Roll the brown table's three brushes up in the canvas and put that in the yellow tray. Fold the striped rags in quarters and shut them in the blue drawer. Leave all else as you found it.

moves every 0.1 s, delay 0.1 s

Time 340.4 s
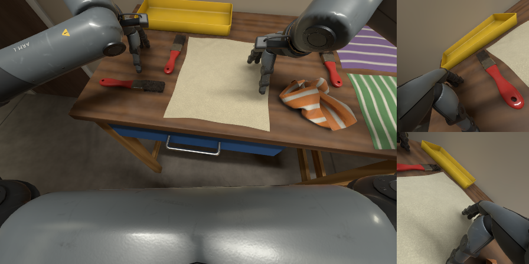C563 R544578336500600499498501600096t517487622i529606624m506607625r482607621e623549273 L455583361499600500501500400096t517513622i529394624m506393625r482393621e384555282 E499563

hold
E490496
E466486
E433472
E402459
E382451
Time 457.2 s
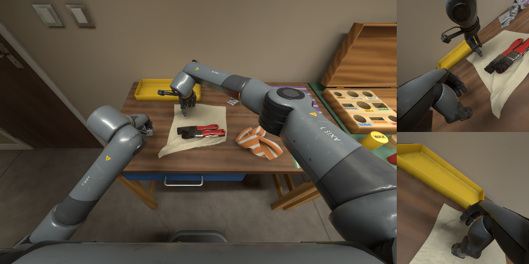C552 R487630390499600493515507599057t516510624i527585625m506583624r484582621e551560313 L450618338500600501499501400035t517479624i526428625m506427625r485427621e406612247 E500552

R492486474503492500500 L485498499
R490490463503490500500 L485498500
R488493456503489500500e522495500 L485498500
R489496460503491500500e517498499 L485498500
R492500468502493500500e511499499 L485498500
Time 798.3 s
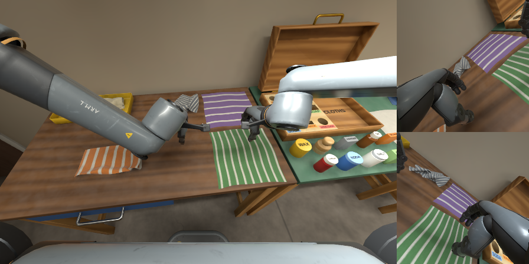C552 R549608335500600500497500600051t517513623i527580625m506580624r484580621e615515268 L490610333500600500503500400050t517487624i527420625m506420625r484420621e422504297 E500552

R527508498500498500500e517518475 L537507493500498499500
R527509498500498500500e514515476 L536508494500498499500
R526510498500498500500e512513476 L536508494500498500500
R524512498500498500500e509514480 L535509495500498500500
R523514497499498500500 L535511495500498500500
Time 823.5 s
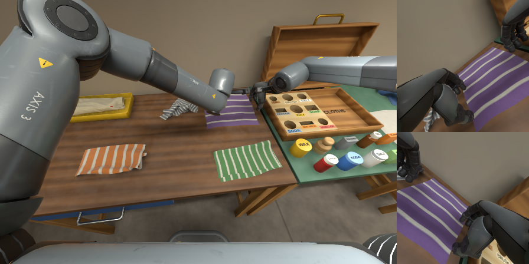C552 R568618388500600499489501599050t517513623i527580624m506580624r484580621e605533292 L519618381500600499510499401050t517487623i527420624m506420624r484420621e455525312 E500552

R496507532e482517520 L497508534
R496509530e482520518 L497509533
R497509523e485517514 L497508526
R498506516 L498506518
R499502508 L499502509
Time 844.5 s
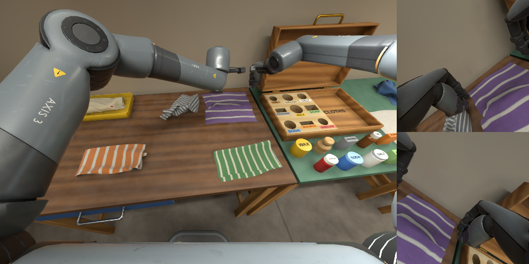C552 R566606404500600509498491600020t516529624i525567627m506565626r486565622e598531299 L517607400499600509509509401020t515472624i525436628m506434627r486435622e455531313 E500552

R499515502498501500500i501511498m500512498 L501515504498499499500i501486497m500488498e508510501
R499515502498501500500r500505499 L500515503498499500500
R500515501497500500500t501497500 L500515503498500500500t500501500i500497499
R500515501497500500500t501500500i500500499 L500515503498500500500m500499500r500499500
R500515502 L500515503498499500500
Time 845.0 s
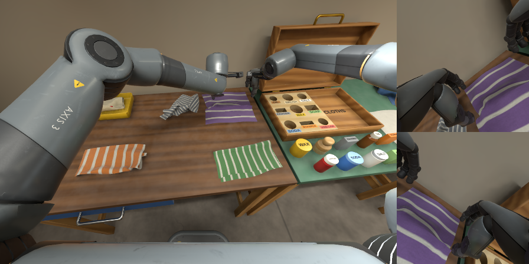C552 R566614404500600504499496600056t516510624i527583625m506582624r484583621e595536301 L517615401500600505510505401057t516490624i527417625m506418625r484418621e459537314 E500552

R498515502498500500500 L500515503497499500500t501499500
R499515502498501500500 L500515502
R499515502498501500500 L500515502498500499500
R500515501 L500515502
R500515502 L500515502
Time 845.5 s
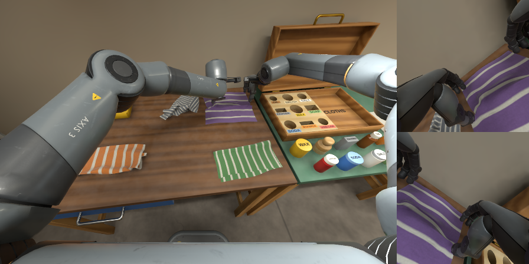C552 R566623405500600500500500600055t517511624i527582624m506582624r484583621e592542304 L517624403500600500510500401056t517489624i527417625m506417625r484418621e462545314 E500552

R500516502500500500500 L499515502
R500516501 L500516502
R499515501 L500515502
R499513501 L500515501e507510497
R500513500 L499512500
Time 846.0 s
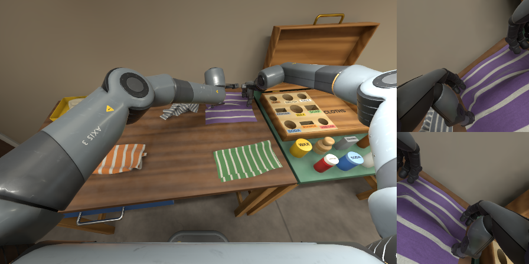C552 R566631406500600500500500600055t517511624i527582624m506582624r484583621e590548305 L517633404500600500510500401056t517489624i527417625m506417625r484418621e465552313 E500552

R500512500 L500511499
R500510500 L500511500
R500509500 L500510500
R499507500 L500507500
R500504500 L500504500
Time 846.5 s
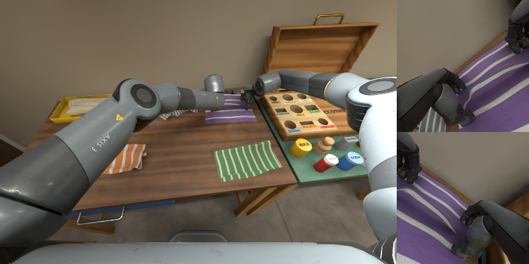C552 R566637406500600500500500600055t516511624i527582624m506582624r484583621e589552306 L517639404500600500510500401056t517489624i527417625m506417625r484418621e467557312 E500552

R500504499 L499503500
hold
L500503500
Rt501499500
Lt499499500
Rt502499500 Le504498500
hold
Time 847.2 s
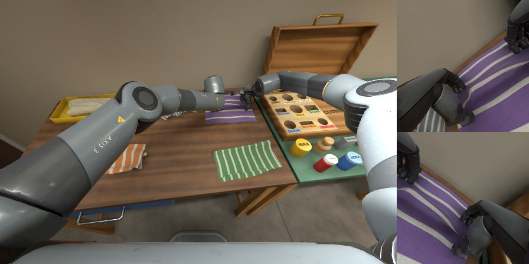C552 R566637407500600500500500600055t516511623i527582624m506582624r484583621e589552307 L517639404500600500510500401056t517489624i527417625m506417625r484418621e468557312 E500552

Rt501502500i500498500m500499500r500498500 Lt500498500i500501500m500502500r500502500e507495499
R500504501t501505500i499495500m500495500r500495500 L500503501t500495500i500504500m500505500r500505500
R500504502t500505500 L500503502
R500504503t500505500i500495500m500495500r500495500 L500503502t500495500i500505500m500505500r500505500
R501504504t500505500i500495500m500495500r500495500 L500503503t500496500i500505500m500505500r500505500e498507499
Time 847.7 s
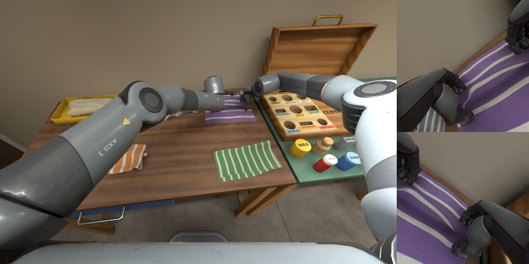C552 R566638407500600500500500600048t516513623i526577624m506577624r485578621e588553307 L517639405500600500510500401048t516486624i526421625m506422625r485423621e470557311 E500552

R501504504m500495500r500495500 L500503503t500496500i499506500m500505500r500505500e499509500
R500504503t501505500i500496500m500495500r500495500 L499503503t501496500i499506500m500505500r500505500e499509500
R500504503i500496500m500495500r500495500 Lt500495500i499507500m500505500r500505500e501507499
R500504503t501505500i500496500m500495500r500495500 L500503502t500495500i499507500m500505500r500505500
R501504504500500500500t500505500i500496500m500495500r500495500 L500504503t500495500i499507499m500505500r500505500
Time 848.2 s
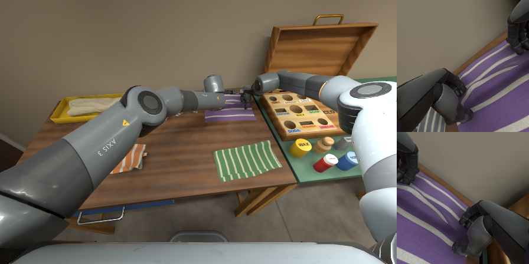C552 R566638409500600500500500600038t517516623i526572624m506570624r485571621e587555307 L517640406500600501510501401037t517482624i526429625m506429625r485430621e470561311 E500552

R501504503t500505500i500496500m500495500r500495500 L500504502499500500500t500495500i499507499m500505500r500505500
R501504503t500505500i500496500m500495500r500495500 L500504502t501494500i499507500m500505500r500505500
R500504504t500505500i500496500m500495500r500495500 L500504503t500494500m500505500r500505500e503505498
R500504504t500506500i500496500m500495500r500495500 L499503503t501493500i500505500m500505500r500505500
R501504504i500496500m500495500r500495500 L499504503t500493500i499506500m500505500r500505500
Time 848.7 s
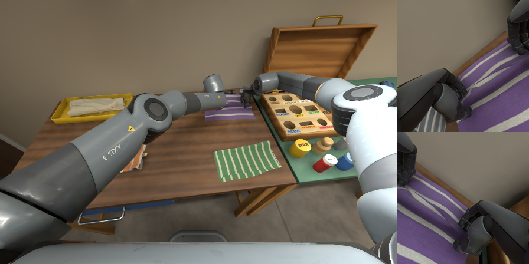C552 R565637411500600500500500600028t516520624i525565624m506563624r486563621e585556308 L517639407500600500510500401023t516477624i525438625m506437625r486438621e472562310 E500552

R501504504t501507500i500496500m500495500r500495500 L499504503t500493500i499506500m500505500r500505500
R501504503t501507500i500496500m500495500r500495500 L499504502t500493500i499506500m500505500r500505500
R501504504t501507500i500496500m500495500r500495500 L499505502t500492500i499507500m500505500r500505500
R500505504t500507500i500496500m500495500r500495500 L499505502t500492499i499507499m500505500r500505500
R499505504t500507500i500496500m500495500r500495500e497508500 L499504502t500491499i499507498m500506500r500505500e511508493
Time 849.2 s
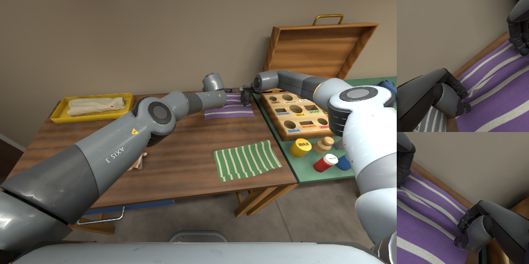C552 R566637412500600500500500600014t517527624i525560625m506555625r487555621e584558309 L517638408500600500510500401007t517469625i524446626m506445625r487445621e475565308 E500552

R500505504t500508500i500495500m500495500r500495500e499513498 Lt500491499m500506500r500505500e509506494
R502505503t500504499i500495500m500494500r500495500e500511498 Lt500495499m500506500r500505500
Ri499495500 Lt501486496i499507498m500503498
Ri499494500 L500504501t502475491i499514495m500506496
Rt500503499i499493499 Lt504466485i498519491m500508494
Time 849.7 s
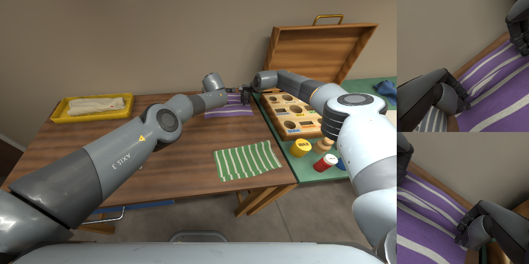C552 R565637413500600500500500600006t516529624i524555625m506548625r487548621e584561308 L517639408500600500510500401001t517466625i524449625m506450625r487452621e478567306 E500552

R502505500t501507499i500496499m500498499 Lm500509495
Rt502518495i499491496m500496497
Rt503529490i499485493m500493496
Rt504533487i499482492m500492496
hold
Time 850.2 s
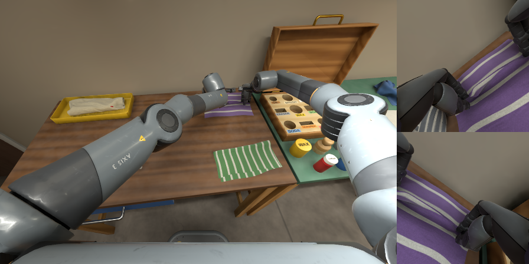C552 R565637413500600500500500600000t515532623i524550625m506545624r487548621e584561308 L517639408500600500510500401000t517465624i524449625m506449625r487452621e478567306 E500552

Rt506531488
hold
hold
R501500500t505521490 L500500502e496496502
R501496500i499486493 L500497502e492489506
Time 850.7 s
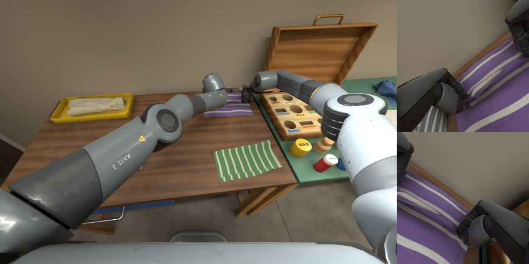C552 R565637413500600500500500600000t515542621i524548624m506546624r487548621e584561308 L517639408500600500510500401000t517465624i524449625m506449625r487452621e477566307 E500552

R501491500 L499492501e483480511
R500486497 L499486498e478474513
R500485494501500500500 L499483495502500500500e479472513
R499484493502500500500 L500483494503500500500e482474510
R500488495502500500500 L500488495502500500500
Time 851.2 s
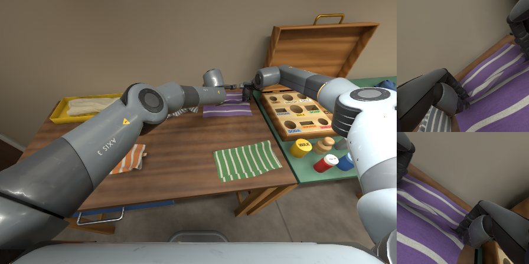C552 R566632411500600501500499600000t515542621i524548624m506546625r487548621e589555306 L516633407500600502511502401000t517465624i524449625m506449625r487452621e467554312 E500552

R500493496502500500500 L500493497501500500500
R500496498i499487493m500497495r500504500 L500497499
hold
Rr500503500 L500500499
Rt504514494i499490495m500496497
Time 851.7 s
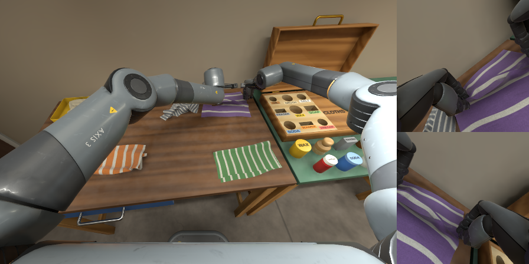C552 R565629410500600504500496600000t515544621i524549624m506549624r487551621e591552305 L516631406500600503511503401000t517465624i524449625m506449625r487452621e465551313 E500552

Rt502505498i500495498m500498500
Rt502500499i500498499m500500501
R501499500t501493501i500504501m500507502r499506501 L500497499500500499500
R501497500t500480502i502519502m500518502r499513501 L501492499500500497500
R502496499499500500500t499471502i503530502m500525501r498522500 L501488500501500495500
R502495499t500476501i502525500m500525500r498523499 L501485500501501493500
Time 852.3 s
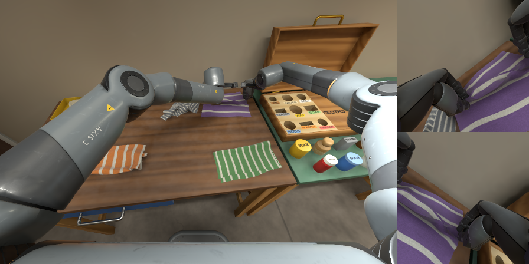C552 R566629410500600503500497600014t516531622i525561626m506562626r486561622e591552305 L517628406503600504511503401000t516465624i524449625m506449625r487452621e462548314 E500552

R503495500499500501500m500515499 L502484499501501493500
R503496500t501495500 L502485499501500493500
R504497499499500501500t501499500m500501499 L503485499501500492500e489488502
R504497499499501503500 L503485500501501492500e489487500
R503498499499501504500 L503485500501501492500
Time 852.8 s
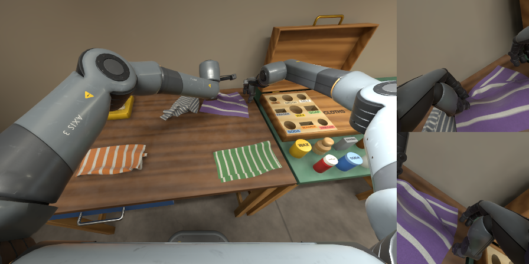C552 R568626409498600501500499600052t516512623i527581625m506581625r484580621e593552304 L519619406517598506511504401000t516465624i524449625m506449625r487452621e455540315 E500552

R504498500500501504500t500501501i500499499 L504484500501500492500
R504498500500500504500 L505485499501500492500
R504498500499500504500 L504486499501501493500
R503500499499501503500 L504489500501501494500
R501500500500501502500 L503492500501500495500
